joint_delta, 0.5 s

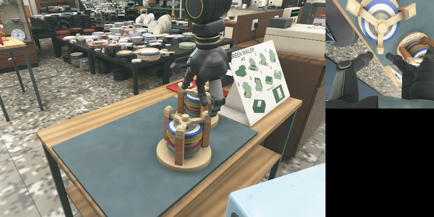R joints -15 24 -9 130 -10 25 22, 556 24 186, 4 -14 -99, 99 -9 6, 34, tips 0 -30 176, 30 123 159, 0 28 178, -30 121 160. Torso joints 535. Camera 54 342 480, 83 -29 -47, -33 -94 0

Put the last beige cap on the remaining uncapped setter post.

R593367553548597592364540t500478500i500502498m500521500r500503497
